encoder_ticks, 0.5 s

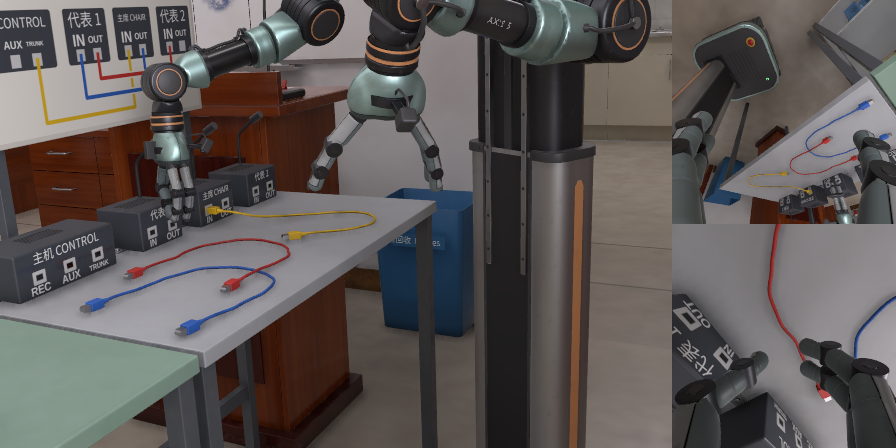R joints -8 29 83 33 -73 -97, 369 -415 862, 5 5 -100, -5 100 5, 28, tips 0 -23 146, 12 22 147, -12 23 146. L joints -14 1 120 24 -108 165, 316 156 999, -7 -36 -93, 93 -36 7, 126, tips 0 75 145, 12 -74 147, -12 -74 147. Torso joints 932. Base. Camera 853 922 1194, -51 -82 -26, -84 54 -6
1954,2380,2993,2426,1216,942,28,0,-23,146,12,22,147,-12,23,146,1884,2061,3409,2316,819,3927,126,0,75,145,12,-74,147,-12,-74,147,932,0,0,2048

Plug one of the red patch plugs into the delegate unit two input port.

2158,2215,2804,2235,1199,639,28,0,-23,146,12,22,147,-12,23,147,1883,2061,3411,2316,819,3926,126,0,75,145,12,-74,147,-12,-74,147,932,0,0,2048
